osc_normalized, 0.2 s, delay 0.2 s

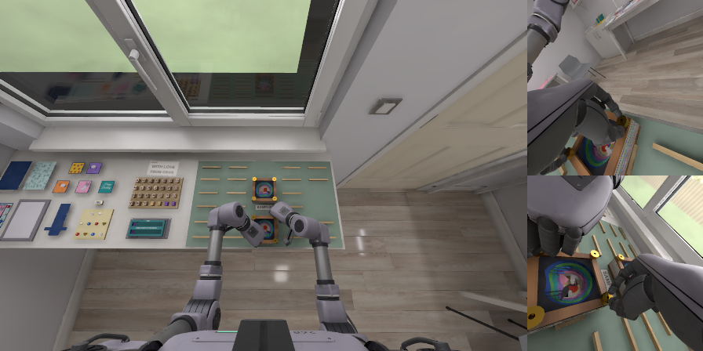R 340 -60 81, 3 3 -100, 70 71 4, 0, tips 12 39 122, 21 57 123, 5 45 63, -12 43 56, -28 40 51. L 238 43 76, -2 -3 -100, 68 73 -4, 6, tips 14 -31 124, 22 -61 126, 5 -44 63, -12 -43 56, -28 -39 51. Base. Head 0 69. Camera 216 0 924, 36 0 -93, 0 -100 0

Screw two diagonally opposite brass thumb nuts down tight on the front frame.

[0.000, 0.000, 0.000, 0.005, -0.001, -0.005, 0.98, 0.005, 0.013, 0.000, 0.000, -0.012, -0.002, 0.000, 0.000, 0.000, 0.000, 0.000, 0.000, 0.000, -0.005, 0.008, 0.000, 0.000, 0.000, 0.010, 0.000, 0.003, 0.92, -0.003, 0.008, 0.002, 0.000, 0.000, 0.000, 0.000, 0.000, 0.006, 0.000, 0.002, 0.007, 0.000, 0.002, 0.007, 0.000, 0.000, 0.000, 0.000, 0.000]
